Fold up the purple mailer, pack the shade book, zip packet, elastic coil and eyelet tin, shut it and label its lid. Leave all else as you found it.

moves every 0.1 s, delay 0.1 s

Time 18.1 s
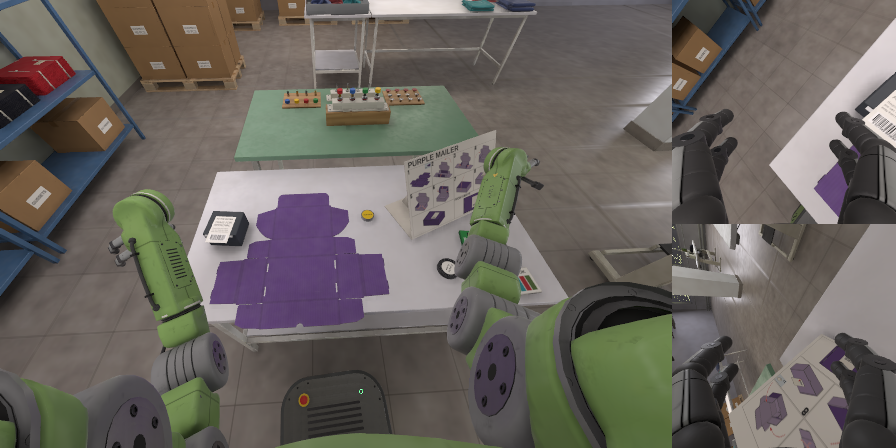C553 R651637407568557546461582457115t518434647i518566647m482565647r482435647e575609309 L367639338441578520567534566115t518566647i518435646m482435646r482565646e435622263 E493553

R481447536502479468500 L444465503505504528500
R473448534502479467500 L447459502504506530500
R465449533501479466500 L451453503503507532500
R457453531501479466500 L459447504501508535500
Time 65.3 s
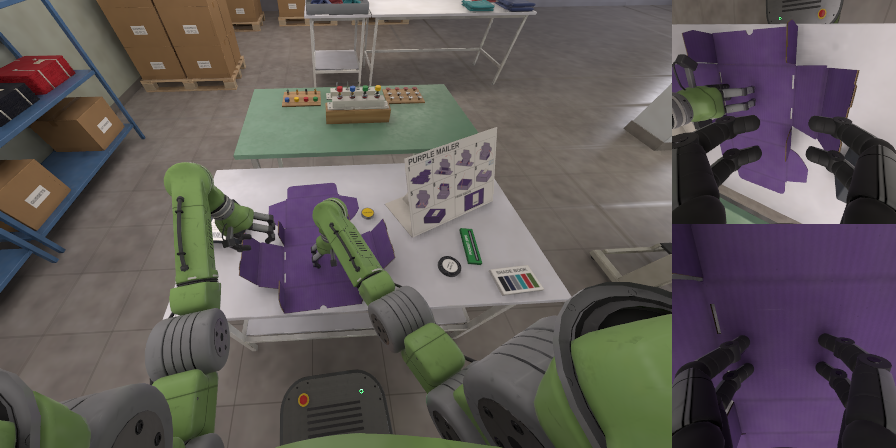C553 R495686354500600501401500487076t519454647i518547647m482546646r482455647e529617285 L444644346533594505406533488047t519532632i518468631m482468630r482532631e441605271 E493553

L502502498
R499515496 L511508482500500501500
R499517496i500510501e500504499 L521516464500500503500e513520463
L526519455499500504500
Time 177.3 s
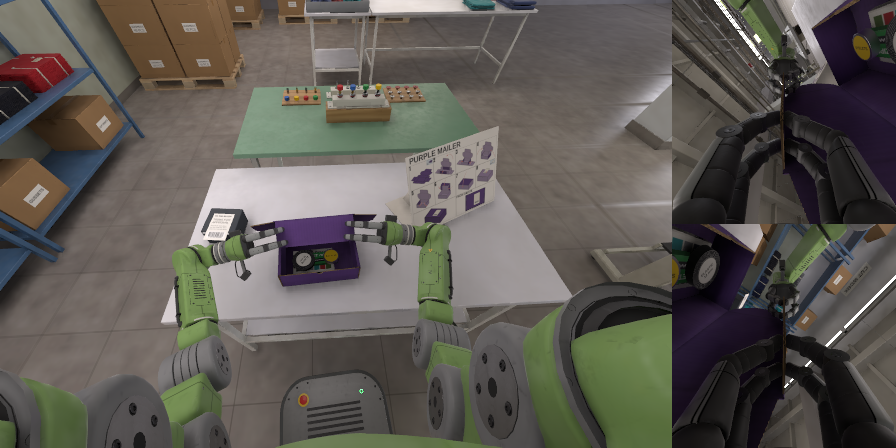C553 R508638351400491503506415447000t519495645i518507646m482506645r482493646e553636274 L461638346596491526494584554000t518504645i518491646m482493646r482506646e435628263 E493553

R503480509461500496500t500499500r500499500 L495480507460500495500t500501500i500499500m500499500r500501500
R508481510464500496500t500498500i500501500m500501500r500499500 L490481507463500495500t500501500i500499500m500499500r500501500
R519486507473500497500i500501499m500501499r500499499 L480486503473500497500t500502499i500499499m500499498r500501499
R527491504486500498500t500494499i500505499m500505499r500495499 L472491498486500499500t500506499i500495499m500495499r500505499
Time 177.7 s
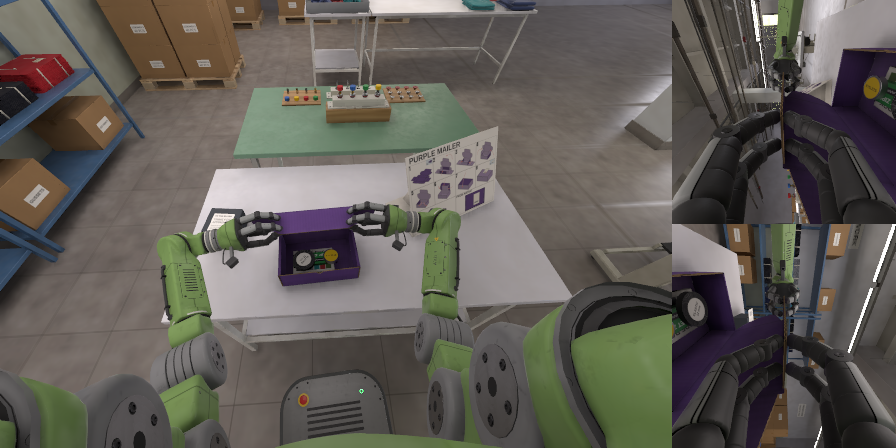C553 R511630355400500506500400499002t519492646i518510647m482508646r482490647e553633276 L458630349596500528500600501002t518506646i518489647m482491647r482508647e435623263 E493553

R529494507503500500500t500490500i500510499m500510500r500490500 L471493500503500500500t500512500i500490499m500489499r500511499
R526495512517500502500t500491501i500509500r500491501 L472494505518500501500t500510501i500492500m500491501r500510501
R524496515524500503500i500505500 L473496509524500503500i500496501
R524496516525500503500t500498501m500503501 L473496510525500503500t500502501
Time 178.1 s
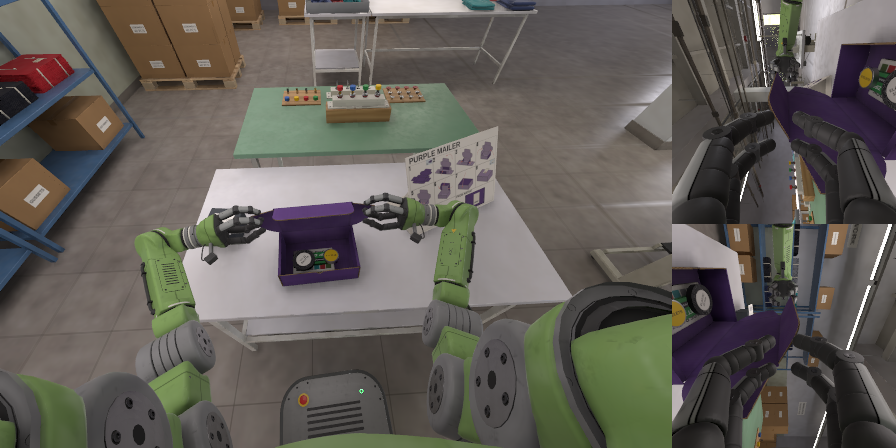C553 R523628360400498506501400490020t519483646i518519646m482517646r482482646e558630282 L445628350596498528499599510021t518517646i518481646m482482646r482518646e429621268 E493553

R524496515525500503500 L473496509525500503500
R523495513523500502500t500499500 L475495508523500503500t500501500
R514496507514500501500 L484496504514500502500
R505498502
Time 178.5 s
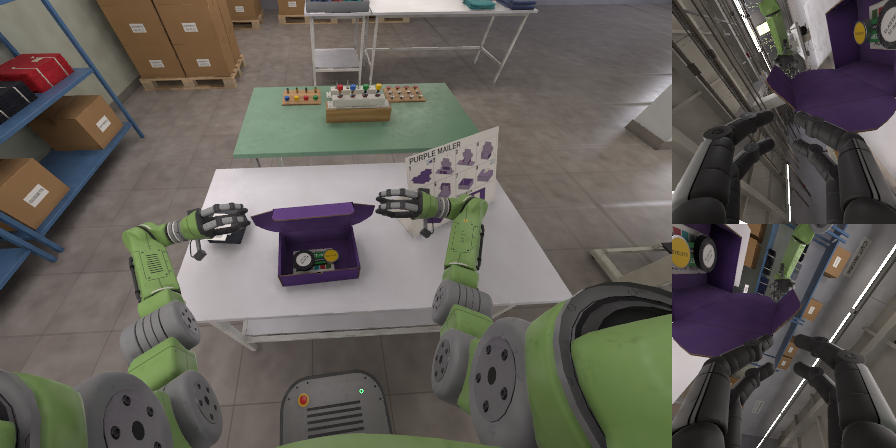C553 R533626366400492504505410457022t519481647i518519646m482519647r482481647e564626291 L434626354596492526496590543022t518519647i518481647m482481647r482519647e420618276 E493553

L500499498
R500499498500501500500
hold
R500500499500500500500
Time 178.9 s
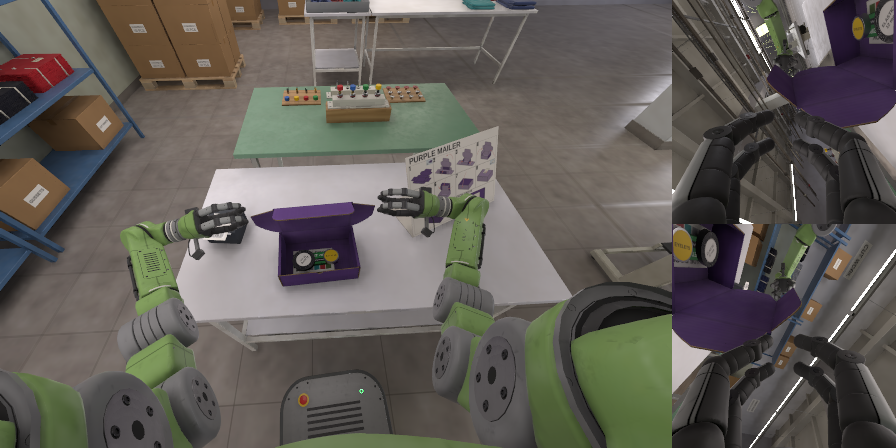C553 R533626366400492504505410456022t519481647i518519646m482519647r482481647e565626292 L433626354596492526495589545022t518519646i518481647m482481647r482519647e419617277 E493553

hold
R500499499
R500499499502499499500 L500499499502500502500
R500500500511496494500 L500500500509504509500
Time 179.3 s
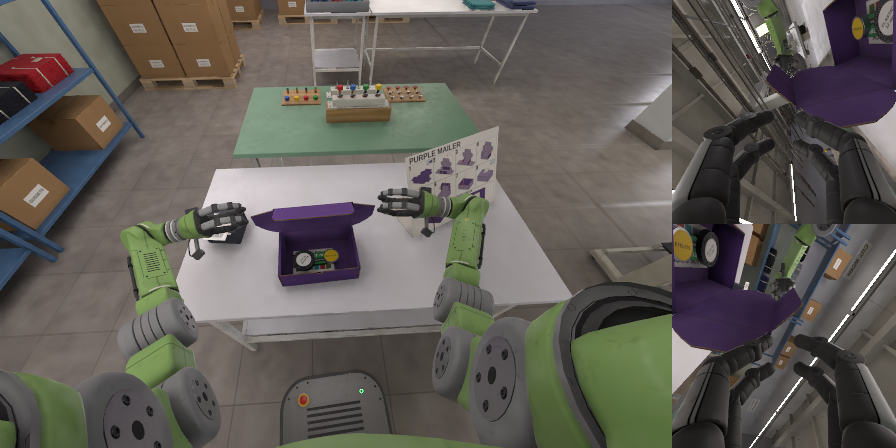C553 R533626366400492504505411456022t519481647i518519646m482519647r482481647e565626292 L434626354596492526495589545022t518519646i518481647m482481647r482519647e419617277 E493553

R499500502521493488500 L500501502517507516500
R499500504525492485500 L500501504521509520500
R499501504526491484500 L501501504522509522500
R499501502526491484500 L501500503522509522500e500488510
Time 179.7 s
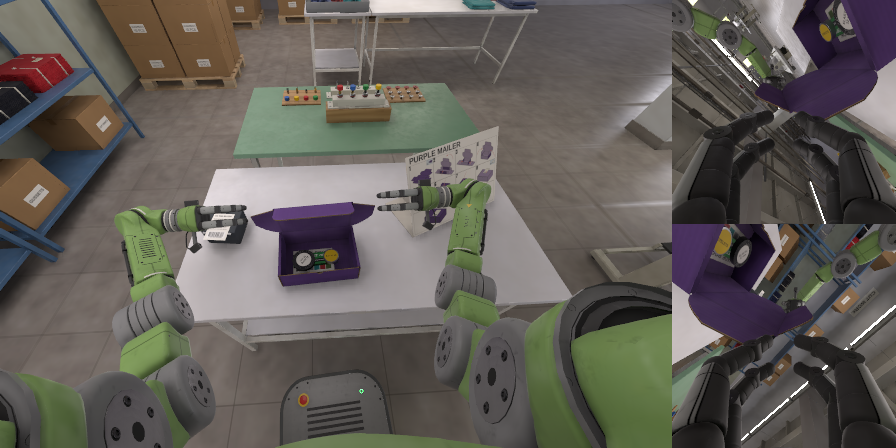C553 R533627367401510494497428431022t519481647i518519646m482519647r482481647e566622298 L434627356598510516481572567022t518519646i518481647m482481647r482519647e417613282 E493553

R499500501526491484500e497485509 L501500501522508521500e502485507
R499500501526492484500 L502499501522508521500
R498501501526492484500 L502501501522509521500
R497502501525491484500 L502502502521509521500
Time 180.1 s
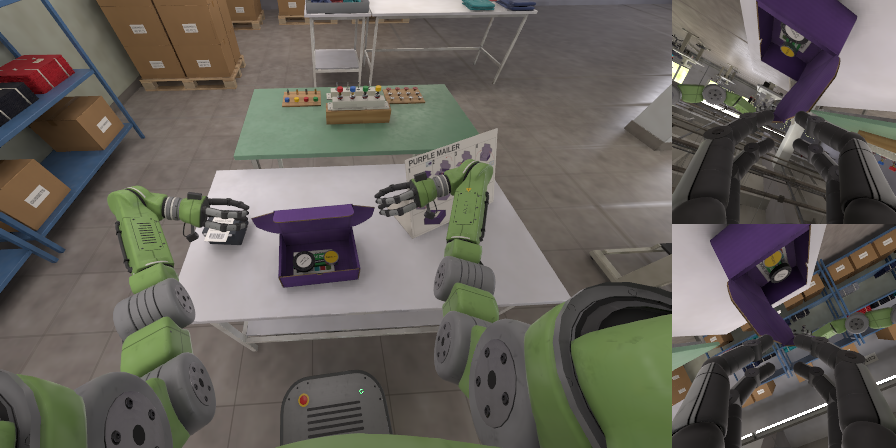C553 R532630368407536491494461408022t519481647i518519646m482519647r482481647e565618302 L434630357592536512473538588022t518519646i518481647m482481647r482519647e418611284 E493553

R496501502526491484500 L503502503521509521500
R495503502526491485500 L504503503522509521500
R495505501525492485500 L505505502521508521500
R491508501522493486500 L509508503519507518500e515509492
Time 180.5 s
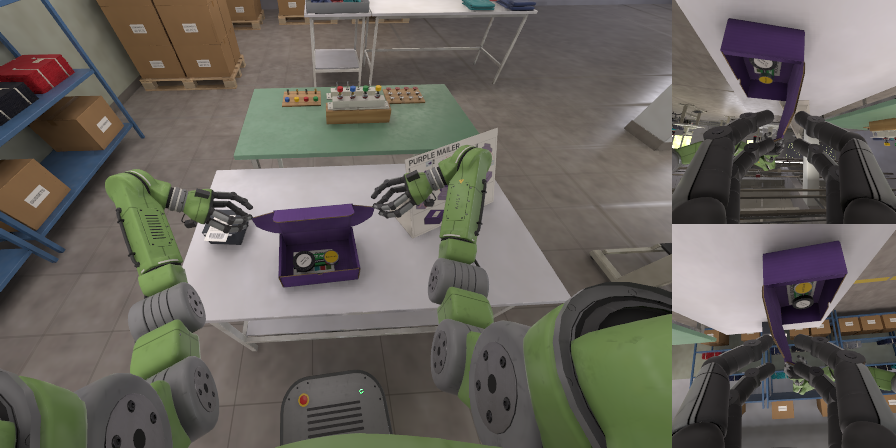C553 R531632370419559498502500400022t519481647i518519646m482519647r482481647e562618300 L435633359579559516480500598022t518519646i518481647m482481647r482519647e422614284 E493553

R486513501518494489500 L514512504516506515500
R480517501511496494500 L519518506509504509500
R479519501 L520520506
R486513501 L513513504
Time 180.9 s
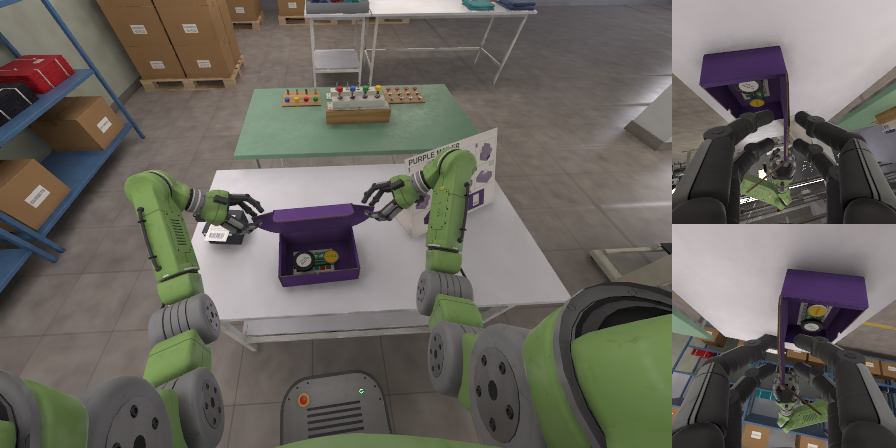C553 R524639371428569506511521403022t519481647i518519646m482519647r482481647e556625298 L441639362569569522490479597022t518519646i518481647m482481647r482519647e428620281 E493553

hold
hold
hold
hold
